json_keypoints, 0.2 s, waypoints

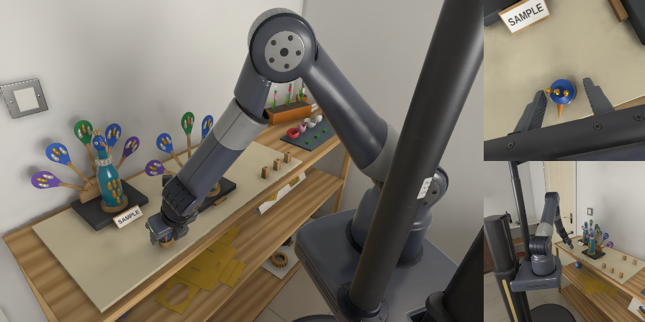R 300 464 45, 45 20 -87, 39 -92 0, 56. Base. Camera -302 481 625, 80 -29 -52, -33 -94 2
{"arm": {"points": [245.5, 440.8, 149.6, 285.0, 499.3, 45.4, 314.6, 429.4, 45.1]}, "base": [0.0, 0.0, 0.000]}

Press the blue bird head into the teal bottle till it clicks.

{"arm": {"points": [248.5, 443.3, 150.5, 288.0, 501.9, 46.3, 317.7, 432.0, 45.9]}, "base": [0.0, -0.1, 0.000]}
